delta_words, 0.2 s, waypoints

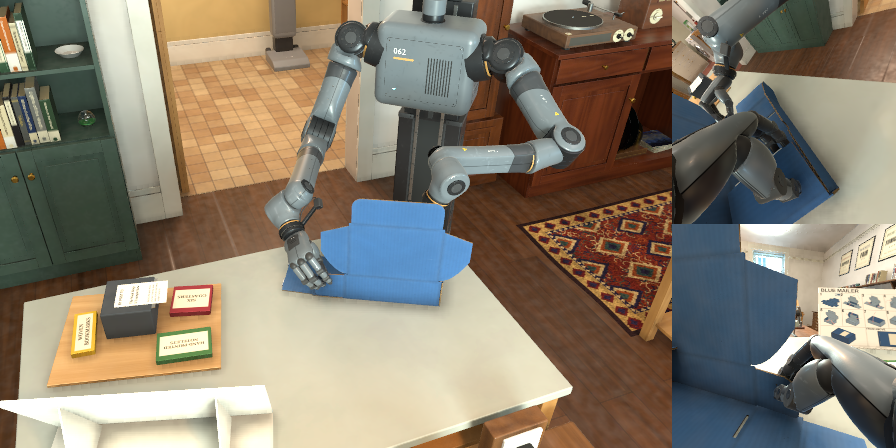R -16 974 1137, 59 73 -34, -14 -32 -94, 0, tips 17 38 123, 24 52 125, 6 50 122, -13 48 120. L 216 940 1231, 22 97 -5, 96 -23 -15, 48, tips 16 -14 124, 26 -79 125, 6 -79 125, -13 -40 67. Base. Camera 1829, 1 58 81, 100 -1 0

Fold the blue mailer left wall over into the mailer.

R down 10 away 1 tipaway 1t503529486i497472483m500492496r500498499 L down 4 away 2 tipaway 1 tipleft 2 close 5t501495500i500500500m500499500r500500500 B500500500
